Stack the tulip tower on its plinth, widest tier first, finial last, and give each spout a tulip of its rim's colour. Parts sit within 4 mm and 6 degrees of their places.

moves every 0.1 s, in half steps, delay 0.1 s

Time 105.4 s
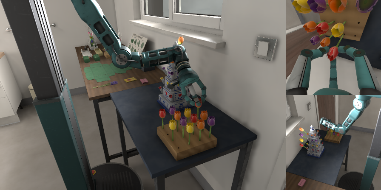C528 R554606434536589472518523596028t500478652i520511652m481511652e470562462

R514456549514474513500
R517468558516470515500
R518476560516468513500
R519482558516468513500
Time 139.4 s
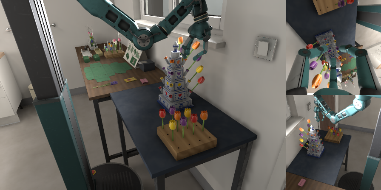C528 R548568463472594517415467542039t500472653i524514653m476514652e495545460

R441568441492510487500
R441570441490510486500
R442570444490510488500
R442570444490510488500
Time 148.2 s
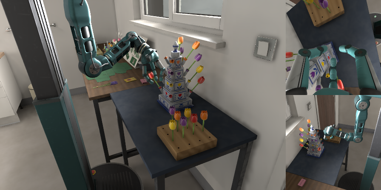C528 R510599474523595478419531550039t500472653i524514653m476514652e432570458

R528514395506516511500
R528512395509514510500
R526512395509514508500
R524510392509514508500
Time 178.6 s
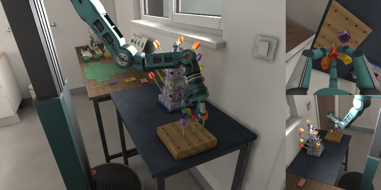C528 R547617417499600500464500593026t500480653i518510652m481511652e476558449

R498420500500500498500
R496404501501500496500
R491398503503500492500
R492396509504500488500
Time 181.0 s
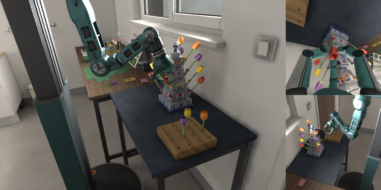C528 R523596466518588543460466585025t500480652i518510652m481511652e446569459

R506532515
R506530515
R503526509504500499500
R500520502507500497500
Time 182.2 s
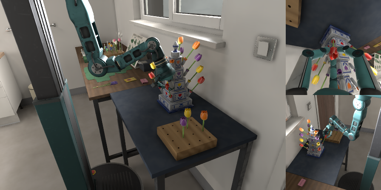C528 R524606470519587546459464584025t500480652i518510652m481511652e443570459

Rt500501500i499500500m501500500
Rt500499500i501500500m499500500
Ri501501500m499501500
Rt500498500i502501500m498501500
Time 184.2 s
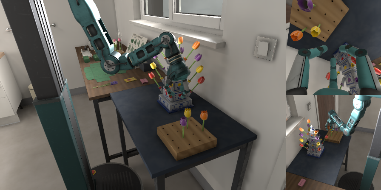C528 R537604438506599514452491587039t500472653i524514653m476514652e464564455

R529526448478494509500
R515522470485496504500
R504514488
hold
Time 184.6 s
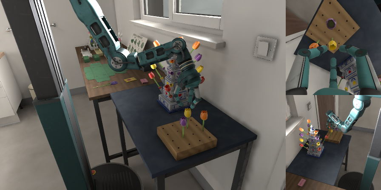C528 R542609428500600501448499586039t500472653i524514653m476514652e469562453

R500500500
hold
R500502500
R500510500
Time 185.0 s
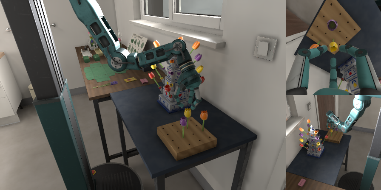C528 R542609428500600500448500585039t500472653i524514653m476514652e468563453

R500520502
R500530502
R500534502t500503500i498499500m501499500
R500530500t500505500i495497500m504498500
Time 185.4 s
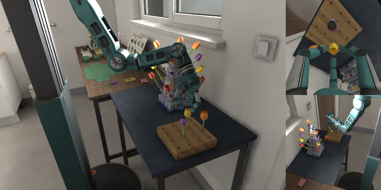C528 R542615428500600500448500585039t500472653i524514653m476514652e468563454

R500522500t500505500
R498512500t500505500i495497500m504498500
Rt500505500i495497500m504498500
R500500500t500505500i495497500m504498500
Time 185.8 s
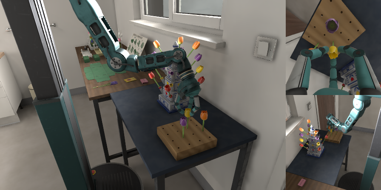C528 R542619428500600500448500585028t500478653i519511653m480511652e468563454

Rt500501499i498499499m501500500
Rt500503499i496498498m503498499
R500488500t500503498
R500472500
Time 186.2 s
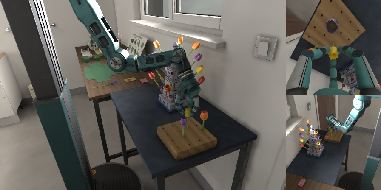C528 R542618428500600500448500585026t500479653i518510653m481511653e468563454

R500448500
R498426502
R487416514504500501500
R476416533511498498500
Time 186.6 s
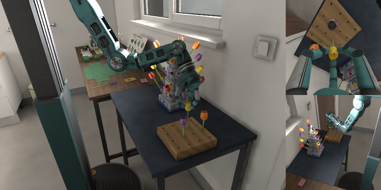C528 R542608428500600500448500585026t500480652i518510653m481511653e468563454

R468416547515498494500
R462416557517498493500
R461420564520494491500
R466424571524492488500
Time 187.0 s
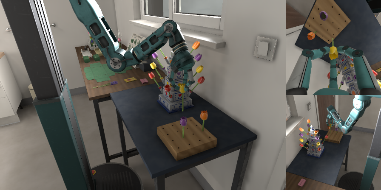C528 R535589438505599510447494585025t500480652i518510653m481511653e467563455

R471434578527490486500
R472446583529488485500
R473476579527488484500
R472506572524486488500
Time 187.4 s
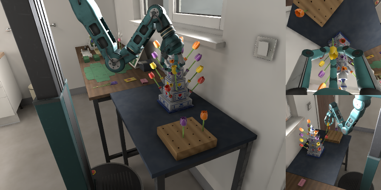C528 R528573457516594531439485578025t500480652i518510653m481511653e462565457

R474524557518488491500
R482528537513492494500
R493518519
R499506506
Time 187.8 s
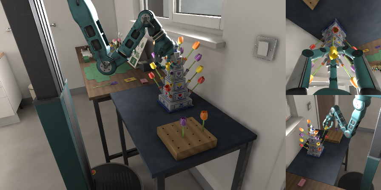C528 R524577468519589542432481571025t500480652i518510653m481511653e453568458

hold
hold
R503510505502498502500
R505520509503496505500
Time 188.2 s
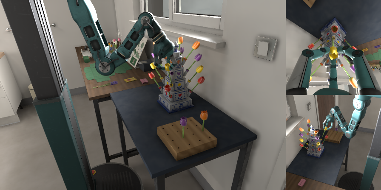C528 R524578468518588543432480570025t500480652i518510653m481511653e452568458

R506528513
R508532513
R508532515
R506530513
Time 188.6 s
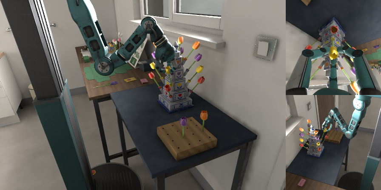C528 R525585471516588545431477569025t500480652i518510653m481511653e450569459

R501526508503500496500
R500520502507500497500
hold
hold
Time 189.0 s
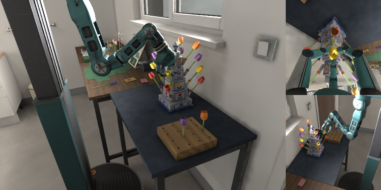C528 R526590473517587547431477568025t500480652i518510653m481511653e447569459

R500500500500500498500
hold
hold
hold
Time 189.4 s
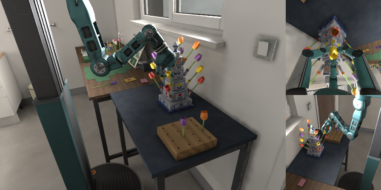C528 R526590473517586547431477568025t500480652i518510653m481511653e446569459

Rt500501500i498499499m502499499
Ri499500500m501500500
Rt500499500i501500500m499500500
Rt500499500i501501500m499501500
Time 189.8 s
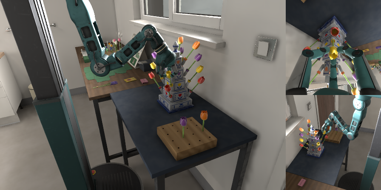C528 R526590473518586547431477568026t500479653i518510653m481511653e446569459

Rt500498500i502501500m498501500
Rt500497500i503501500m497502500
Rm498501500
hold
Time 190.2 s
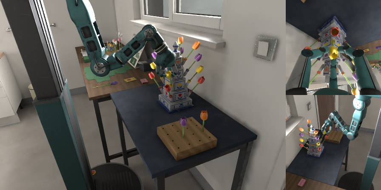C528 R526590473518586547431477568030t500477653i520511653m479512653e446569459

R500498498t500498500i502501500m499501500
R497488493t500496500i503502500m498501500
R496476487
R493464479
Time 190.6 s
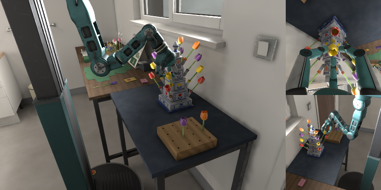C528 R525588472518586547431477568036t500473653i523513653m477513653e447569459

R493460468498500502500
R500478453493500503500
R508504439489502504500
R513526423485502504500
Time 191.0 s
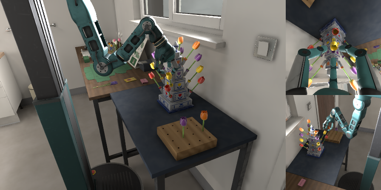C528 R525582463517588544431478569039t500472653i524514653m476514653e452568457

R516536414483502503500
R517542412483502505500
R519544412483502505500
R519544410483500505500
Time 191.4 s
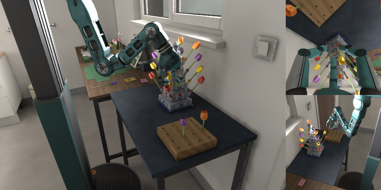C528 R528591444514593534433484572039t500472653i524514653m476514653e454567453

R517544410485500506500
R517544412487500506500
R516544414487500506500
R514544419487502506500
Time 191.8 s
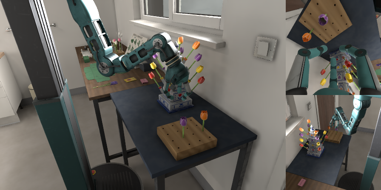C528 R531599427510596525433488573039t500472653i524514653m476514653e458566449

R510540431487502504500
R506530452491500503500
R502520474
R502510490498500500500
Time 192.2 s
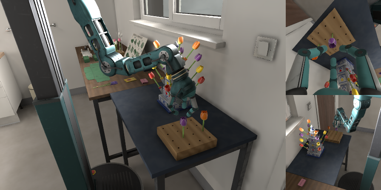C528 R533608411506598518434490574039t500472653i524514653m476514653e461564444

R500502498498500500500
hold
R500500502
hold
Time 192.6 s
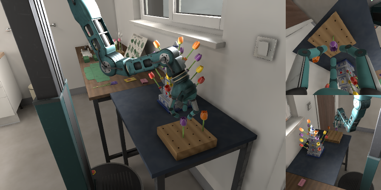C528 R534609410506598517434491574039t500472653i524514653m476514653e462564444

hold
R500508502
R501520504
R501530508
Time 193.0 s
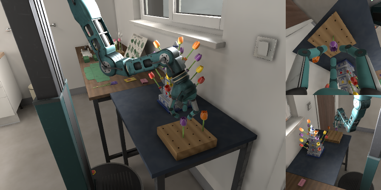C528 R534611410506598517434491574039t500472653i524514653m476514653e461564444

R501534508t500501500i498499500m501499500
R501534506t500506500i494497500m505497500
R501528504
R502516502t500506500i494497500m505497500
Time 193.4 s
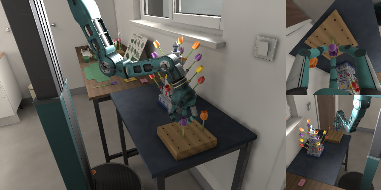C528 R534618412506598517434491574033t500475653i521512653m478512653e460565445

Rt500506499i494497499m505497499
R500500500t500503499i494497499m505497499
Ri495497498m504498498
Rt500502499
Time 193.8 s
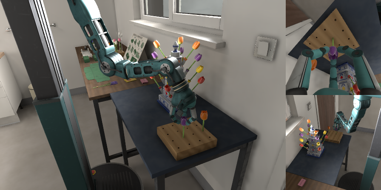C528 R534619412506598517434491574026t500479653i518510654m482511653e460565445

R500492500i496498498
R500478500
R500452500
R500428502
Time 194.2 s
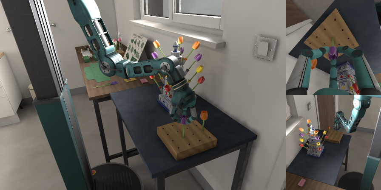C528 R534616412506598517434491574025t500478653i517510653m482511653e461565445

R499418518502498498500
R499420542507494493500
R497426564512490490500
R497432581514486488500
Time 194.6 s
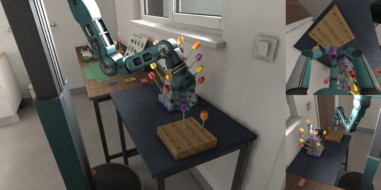C528 R534598418509598520431492572025t500478653i517510653m482510652e461565447

R496436586516486487500
R495438590518486487500
R495438590518486487500
R493438588518486487500
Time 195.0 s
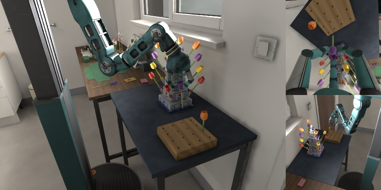C528 R533584438516593532423492564025t500478653i517510653m482510652e459566450

R493440588520484487500
R491440590520484487500
R484442586520484489500
R472450583519482493500
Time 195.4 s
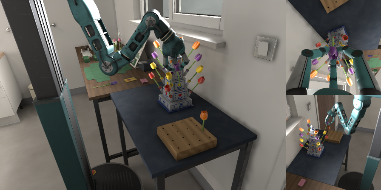C528 R531570458521586547416492553025t500478653i517510653m482510652e459566453

R468464568515484496500
R472480546511488498500t500503499m502498499
R482490525508492499500
hold
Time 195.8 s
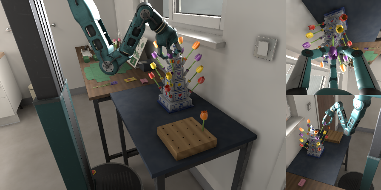C528 R526564470519581556411490544025t500479653i517510653m482510652e458566454

hold
hold
hold
R501510504498500502500
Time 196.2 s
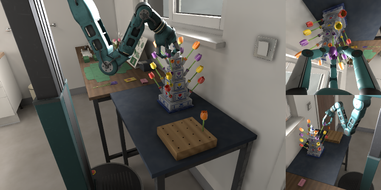C528 R525563471518580558410489542025t500479653i517510653m482510652e458566454

R502518511495500503500
R506526515
R508532515498500502500
R508532515
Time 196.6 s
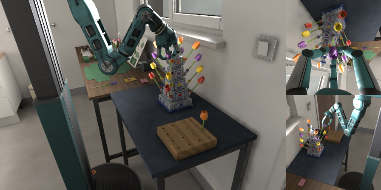C528 R526568474516581556410488542025t500479653i517510653m482510652e456567456

R506530513
R503526509505500497500
R500520502507500497500
R498510500504502499500
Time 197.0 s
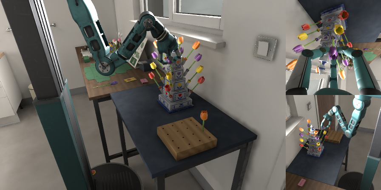C528 R527574476516580557410488542025t500479653i517510653m482510652e451568457

R500502498502502498500
R500500500
hold
hold
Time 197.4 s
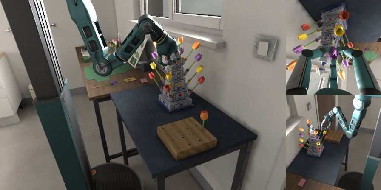C528 R527575476518579559410488543025t500479653i517510653m482510652e450569457

hold
Rt500501499i499499499m501499499
Rt500499500i499500500m501500500
Ri501501500m499500500
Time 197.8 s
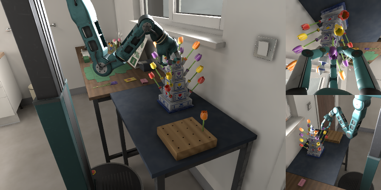C528 R527575476518579559410488543025t500479652i517510653m482510652e450569457

Rt500498500i502501500m498501500
Rt500498500i502501500m498501500
Rt500497500i502501500m498501500
Rt500499500i503502500
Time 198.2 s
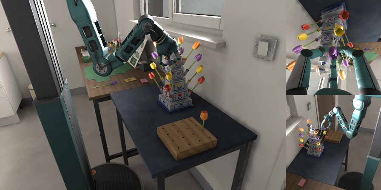C528 R527575476518579559410488543029t500476653i519511653m480511652e450569457

hold
R499494496t500497500i504502499m496502500
R498482488
R496470475
